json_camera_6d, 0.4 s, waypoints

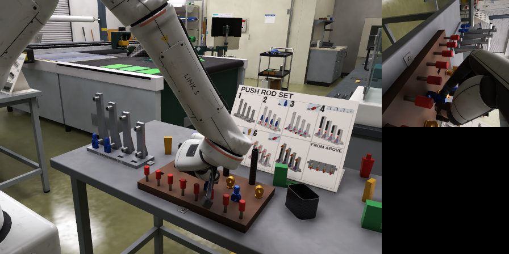R 48 146 844, 38 46 80, -83 -20 52, 1, tips 22 48 176, 23 80 178, 9 61 96, -14 57 85, -30 58 77. Base. Camera 462, 2 -94 -33
{"arm": {"position": [0.048, 0.146, 0.844], "rotation": [-0.402, 0.862, -0.308, -0.831, -0.203, 0.518], "gripper": 0.001, "thumb": [0.022, 0.048, 0.176], "index": [0.023, 0.080, 0.178], "middle": [0.009, 0.061, 0.096], "ring": [-0.014, 0.057, 0.085], "little": [-0.030, 0.058, 0.077]}, "base": [0.000, 0.000, 0.000]}

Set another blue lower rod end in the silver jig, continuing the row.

{"arm": {"position": [0.049, 0.108, 0.831], "rotation": [-0.401, 0.862, -0.308, -0.831, -0.201, 0.518], "gripper": 0.000, "thumb": [0.023, 0.061, 0.172], "index": [0.025, 0.067, 0.174], "middle": [0.009, 0.062, 0.091], "ring": [-0.015, 0.059, 0.081], "little": [-0.030, 0.059, 0.072]}, "base": [0.000, 0.000, 0.000]}
